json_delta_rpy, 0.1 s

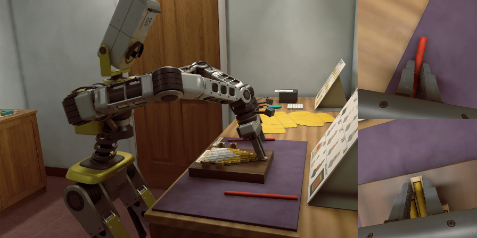R 545 69 61, 34 2 -94, 5 -100 0, 21. L 484 386 24, 33 10 -94, 29 -96 0, 11. Base. Camera 775 -1024 457, -42 88 -23, 90 42 -6

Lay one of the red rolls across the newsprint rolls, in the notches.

{"right": {"position": {"x": -0.5, "y": 0.6, "z": 3.0}}, "left": {"position": {"x": 0.1, "y": 0.1, "z": 3.9}, "grip": 0.09}}
